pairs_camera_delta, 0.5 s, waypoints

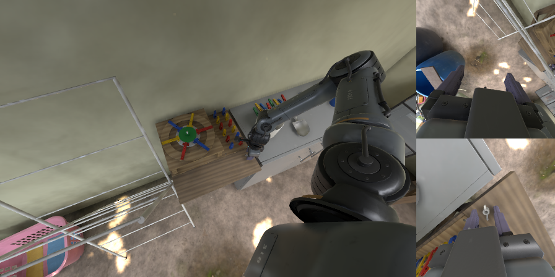R 225 88 879, 0 47 88, -10 88 -47, 36. L -275 287 162, 0 47 88, 58 -72 39, 94. Base. Head -55 62. Camera 833, 0 -47 -88

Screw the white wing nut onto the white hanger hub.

R: position x=+0 y=+5 z=+9 rotation rx=+0.0 ry=-0.1 rz=-0.1 grip=-36 | L: position x=+0 y=-1 z=-1 | base forward=+0 left=+0 turn_left=+0.0
